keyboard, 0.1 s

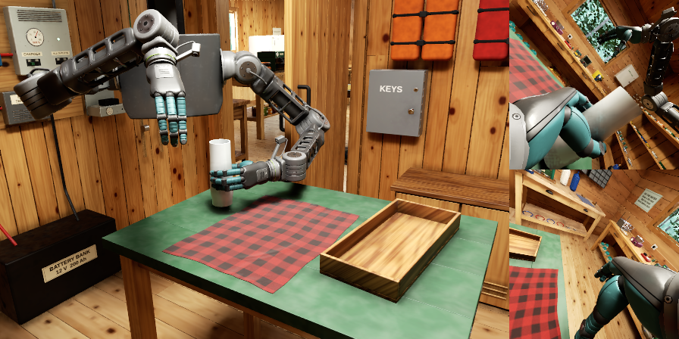R -162 166 793, 0 100 0, 28 0 -96, 96, tips 15 -12 123, 21 106 124, 4 106 125, -13 107 122. L -108 335 1060, -97 4 24, 24 0 97, 53, tips 14 -14 124, 21 -81 125, 4 -83 125, -13 -86 122. Base. Camera 446, -1 30 95, 100 3 0

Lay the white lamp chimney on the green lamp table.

R> d5 f1 w21 q3 L> d5 r3 s5 k2 e1 l3 x14
